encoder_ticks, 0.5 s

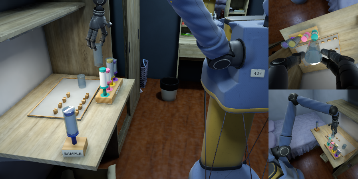R joints -31 147 -131 105 63 37 134, -93 -902 1237, -11 -15 -98, 84 -54 -2, 48, tips 0 -36 177, 15 34 178, -15 35 178. Torso joints 616. Base. Camera 1243 -714 1658, -88 1 -48, 3 100 -2
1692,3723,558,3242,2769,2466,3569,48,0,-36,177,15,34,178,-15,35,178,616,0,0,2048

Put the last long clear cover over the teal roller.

1684,3721,563,3245,2782,2465,3588,33,0,-31,176,15,30,178,-15,32,177,616,0,0,2048
